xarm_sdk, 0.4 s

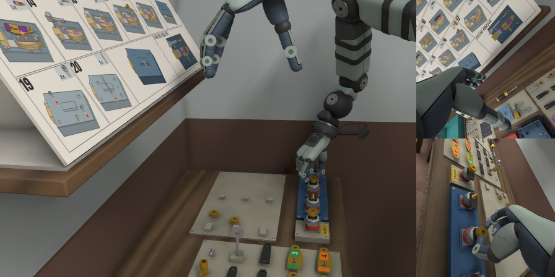R 339 -437 853, 0 0 -100, 79 61 0, 8, tips 13 24 90, 16 53 91, 5 36 60, -8 34 53. L 487 21 1233, 0 0 -100, -100 0 0, 81, tips 13 10 103, 18 -89 104, 3 -89 105, -11 -90 102. Base. Camera 494 501 1320, 10 -93 -34, -99 -9 -6
right.set_servo_cartesian([338.9, -437.4, 853.4, -179.8, -0.1, 127.5])
right.set_gripper_position(87)
right.move_thumb(13.5, 23.8, 89.8)
right.move_index(15.8, 53.0, 91.4)
right.move_middle(5.4, 36.3, 59.5)
right.move_ring(-8.1, 33.9, 53.2)
left.set_servo_cartesian([487.4, 20.7, 1233.1, 179.9, 0.1, -90.0])
left.set_gripper_position(850)
left.move_thumb(12.6, 10.3, 103.3)
left.move_index(17.7, -89.0, 104.3)
left.move_middle(3.3, -89.5, 105.3)
left.move_ring(-10.6, -90.1, 102.1)
base.move(0.0, 0.0, 0.0)

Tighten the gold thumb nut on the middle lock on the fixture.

right.set_servo_cartesian([337.2, -437.2, 851.7, -179.4, 0.1, 78.0])
right.set_gripper_position(0)
right.move_thumb(15.9, 32.0, 87.0)
right.move_index(16.8, 42.9, 87.7)
right.move_middle(5.4, 36.4, 54.8)
right.move_ring(-8.2, 33.9, 50.4)
left.set_servo_cartesian([486.9, 20.9, 1233.2, 179.8, 0.1, -90.0])
